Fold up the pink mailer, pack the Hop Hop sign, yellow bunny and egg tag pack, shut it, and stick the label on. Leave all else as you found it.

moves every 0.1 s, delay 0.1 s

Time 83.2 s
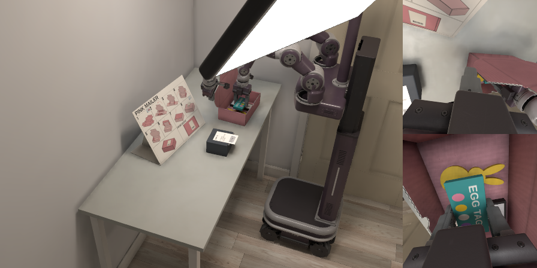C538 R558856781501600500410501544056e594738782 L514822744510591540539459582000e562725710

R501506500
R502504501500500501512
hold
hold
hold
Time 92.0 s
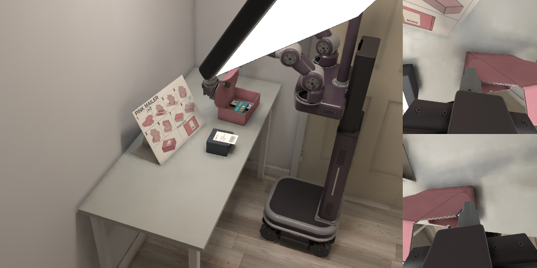C538 R557822832475591467540541582000e613721822 L517822747510591540540459582000e563724712

R509499489 L513499501
R512499488500500500500 L517499500
R513499483 L521499501
R513500480 L524499502
R511500477 L525500505
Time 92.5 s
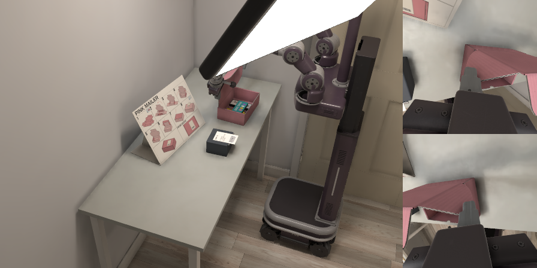C538 R563821826474591468540540582000e616716819 L525821747510591540540460582000e567719713

R508500474 L525500509
R503501474 L523500513
R499501475 L519500517
R495500477 L515500519
R494500482 L510500516
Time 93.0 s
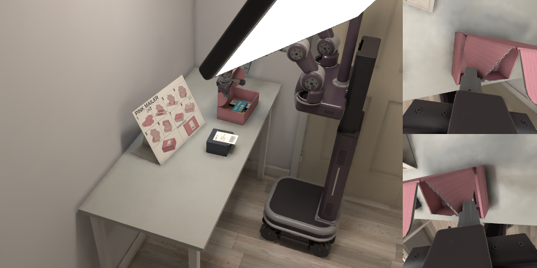C538 R564822813474591468540540582000e615713812 L536821754510591540540460582000e572715717

R502499501 L501499498501500500500
R509496520499501501500 L491497481501499500500
R505489527497503502500 L482489479503497499500
R497483527496505502500 L477483486504495498500
R488483521496506502500 L476483496504495498500
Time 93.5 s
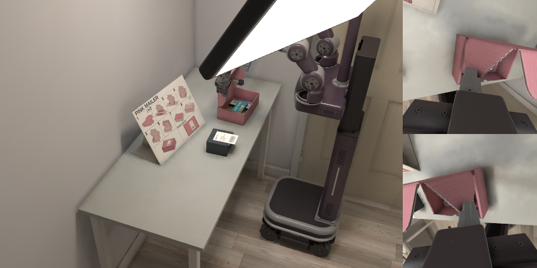C538 R564818821471589466543544579000e618713816 L529817749510589544536456582000e570715712

R481486515497505502500 L478486505503496499500
R477492506 L481492514502497500500
R477497498 L487497520
R483499490 L497499520
R489499485 L505498518
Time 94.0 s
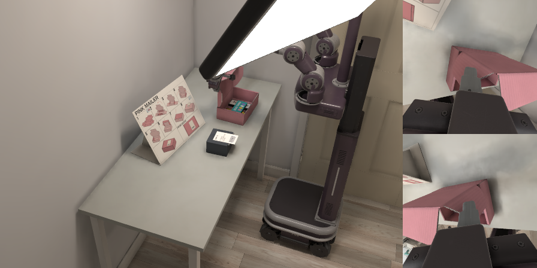C538 R553814823469588464546547576000e614716817 L521814757509588546532453582000e567718715

R494498485 L509498514
R496498487 L508499512
R497499490 L506499510
R497499491 L505499508
R497499492 L504499506
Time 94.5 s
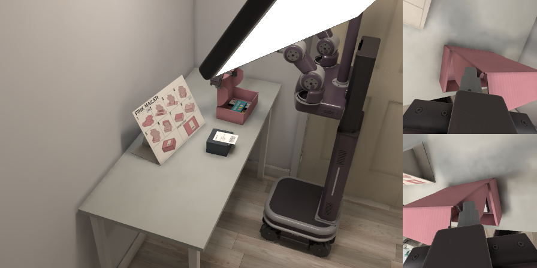C538 R550814818469588465546546576000e613715814 L524814762509588546532454582000e569718718

R500500493 L506500504
R511502489 L515503499
R522506484 L526506494
R528510481 L532510491
R528513482 L531513490
